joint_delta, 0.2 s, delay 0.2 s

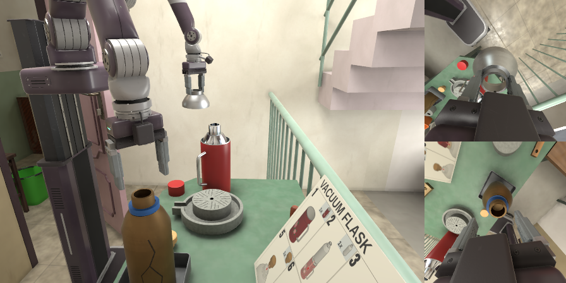R joints 51 46 23 77 2 34 -1, 353 -540 303, 1 1 -100, -77 -63 -2, 84. L joints -6 16 36 104 0 25 136, 391 155 367, -1 0 -100, 76 65 0, 57. Torso joints 938. Base. Camera 520 -1014 539, -5 94 -33, 100 4 -2

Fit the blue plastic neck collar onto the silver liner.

R511516490480492515509500 L500500500500499501500490 B500500500
